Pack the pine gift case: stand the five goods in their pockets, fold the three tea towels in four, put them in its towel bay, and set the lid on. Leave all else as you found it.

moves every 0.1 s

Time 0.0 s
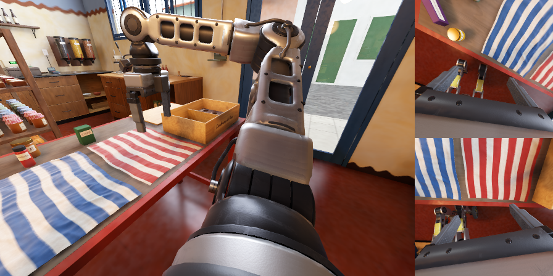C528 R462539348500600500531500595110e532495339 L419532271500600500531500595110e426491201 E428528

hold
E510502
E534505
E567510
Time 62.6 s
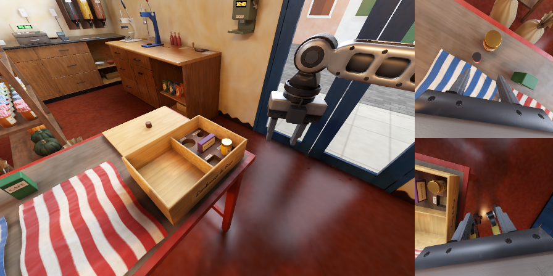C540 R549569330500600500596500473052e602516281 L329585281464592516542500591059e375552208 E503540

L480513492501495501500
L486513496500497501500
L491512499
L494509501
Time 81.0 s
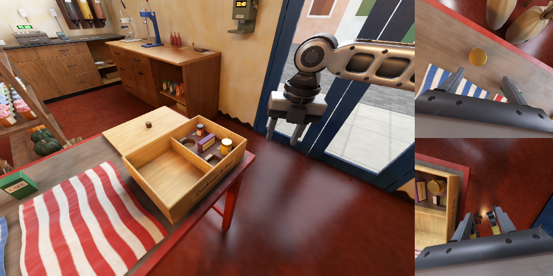C540 R549569330500600500596500473052e602516281 L314584297480597511546500589085e368536233 E503540

L483513494499497500500
L489513497499498500500
L494512500
L497509501
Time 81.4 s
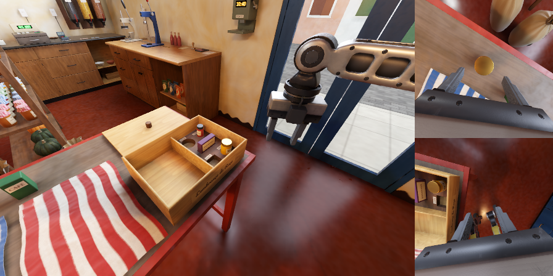C540 R549569330500600500596500473052e602516281 L309589295480597509543500590085e368534236 E503540

L499506501
L500503500
L500501500
hold
hold
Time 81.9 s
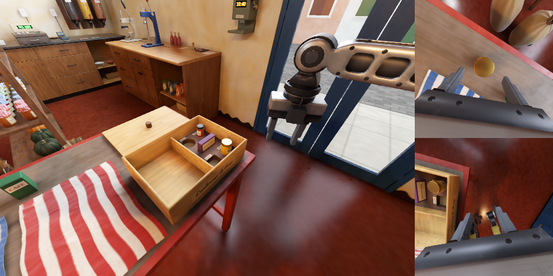C540 R549569330500600500596500473052e602516281 L309591296480597509543500590085e368534237 E503540

L500503500
L499506501500500500497
L497510501
L497514501500500500497
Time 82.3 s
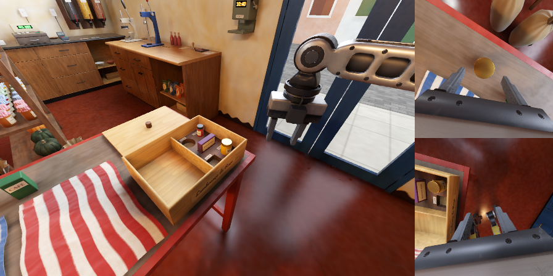C540 R549569330500600500596500473052e602516282 L308594296480597509543500590082e368533238 E503540

L496518501
L496520502500500500497
L496519502
L496518502
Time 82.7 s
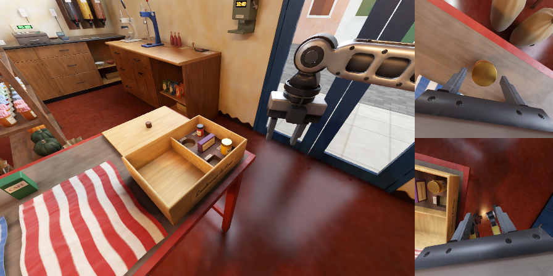C540 R549569329500600500596500473052e602516281 L307602297480597509543501590076e369531243 E503540

Re500500501 L496516502e502503512
L497513502
L498509500
L499505501
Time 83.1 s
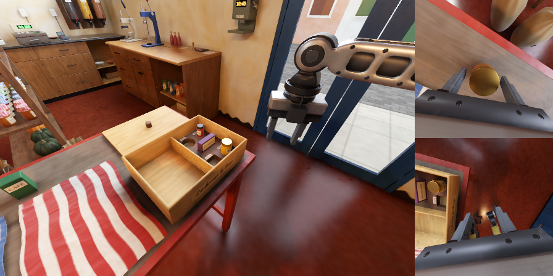C540 R549569329500600500596500473052e602516281 L305607297480597509543500590076e370532248 E503540

hold
L500501499
hold
hold
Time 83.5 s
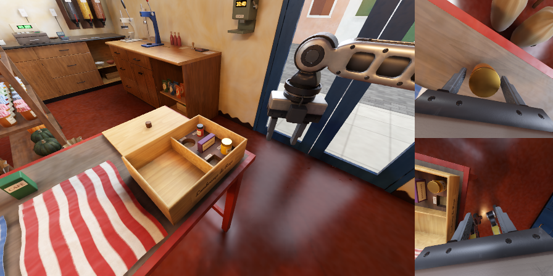C540 R549569330500600500596500473052e602516281 L305608297480597509543500590076e370532248 E503540

L500500500500500500496
hold
L500500500500500500496
hold
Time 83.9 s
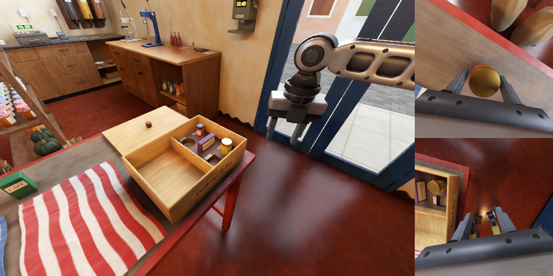C540 R549569330500600500596500473052e602516281 L305608297480597509543500590068e370532248 E503540

L500500500500500500496
hold
L500500500500500500496
hold
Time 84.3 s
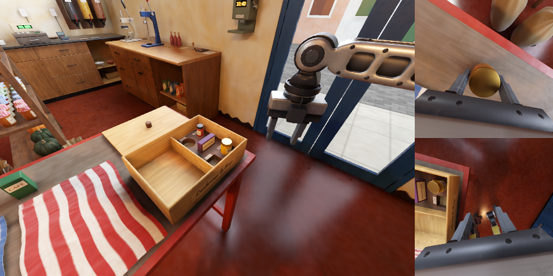C540 R549569330500600500596500473052e602516281 L305608297480597509543500590060e370532248 E503540

L500500500500500500496
hold
L500500500500500500496
hold
L500500500500500500496
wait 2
L500497500
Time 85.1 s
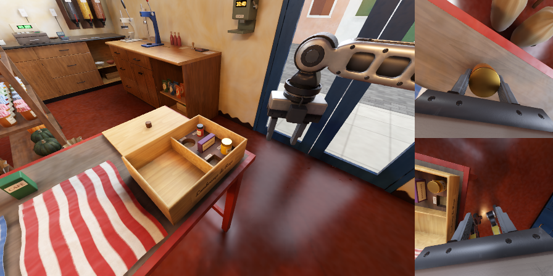C540 R549569330500600500596500473052e602516281 L305608297480597509543500590055e370532249 E503540

L500494499
L501490499
L501485499
L502480499
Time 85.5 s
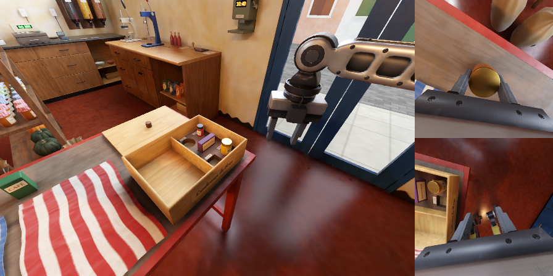C540 R549569329500600500596500473052e602516281 L305604297480597509543501590055e369532246 E503540

L503476499
L506474501
L510474503500502500500
L516476506500503500500
